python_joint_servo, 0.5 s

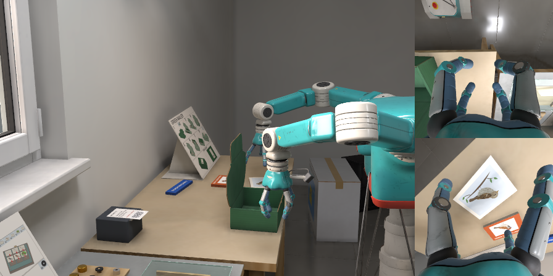R joints 82 66 -83 87 97 -78 26, 522 -341 855, -1 0 -100, 98 21 0, 126, tips 0 -72 123, 95 0 109, 0 73 123, -94 0 110. L joints 96 85 -98 119 100 -72 6, 400 342 890, -1 0 -100, -71 70 1, 54, tips 0 33 123, 33 0 123, 0 -34 123, -33 0 123. Torso joints 366. Base. Camera 280 1746 1410, 22 -95 -21, -98 -22 -1
right.servo_j([1.437, 1.151, -1.441, 1.523, 1.690, -1.368, 0.447])
right.gripper.move(0.126)
right.move_thumb(0.000, -0.072, 0.123)
right.move_index(0.095, 0.000, 0.109)
right.move_middle(0.000, 0.073, 0.123)
right.move_ring(-0.094, 0.000, 0.110)
left.servo_j([1.684, 1.476, -1.705, 2.085, 1.742, -1.260, 0.106])
left.gripper.move(0.054)
left.move_thumb(0.000, 0.033, 0.123)
left.move_index(0.033, 0.000, 0.123)
left.move_middle(0.000, -0.034, 0.123)
left.move_ring(-0.033, 0.000, 0.123)
torso.move(0.366)
base.move(0.000, 0.000, 0.000)

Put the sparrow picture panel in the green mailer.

right.servo_j([1.326, 1.069, -1.505, 1.455, 1.620, -1.218, 0.439])
right.gripper.move(0.113)
right.move_thumb(0.000, -0.066, 0.125)
right.move_index(0.095, 0.000, 0.110)
right.move_middle(0.000, 0.064, 0.125)
right.move_ring(-0.095, 0.000, 0.110)
left.servo_j([1.679, 1.473, -1.707, 2.084, 1.738, -1.256, 0.108])
left.move_thumb(0.000, 0.034, 0.123)
torso.move(0.368)
